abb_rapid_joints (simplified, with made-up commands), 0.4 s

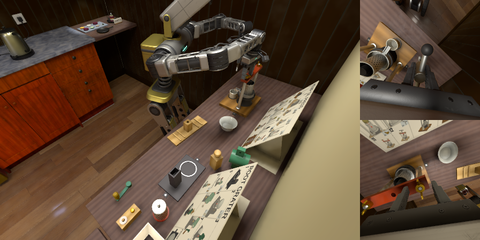R joints 107 4 -97 71 -73 90 95, 471 32 275, 0 0 -100, -48 -88 0, 58. L joints 86 63 -76 113 -88 100 -122, 400 272 232, 0 0 -100, -14 99 0, 23. Torso joints 442. Base. Camera 452 -929 846, -27 64 -72, 94 35 -4
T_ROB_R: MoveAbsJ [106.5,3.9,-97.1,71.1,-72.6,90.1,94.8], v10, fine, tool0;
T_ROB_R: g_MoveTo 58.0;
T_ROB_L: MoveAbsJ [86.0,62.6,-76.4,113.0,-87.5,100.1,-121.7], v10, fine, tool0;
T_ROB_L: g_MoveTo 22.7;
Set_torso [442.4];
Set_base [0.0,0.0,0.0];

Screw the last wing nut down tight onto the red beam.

T_ROB_R: MoveAbsJ [107.0,1.0,-95.8,70.0,-72.0,90.6,93.9], v80, fine, tool0;
T_ROB_L: MoveAbsJ [86.2,62.6,-76.3,113.0,-87.4,100.2,-121.6], v10, fine, tool0;
T_ROB_L: g_MoveTo 12.7;
Set_base [-0.2,0.0,0.0];
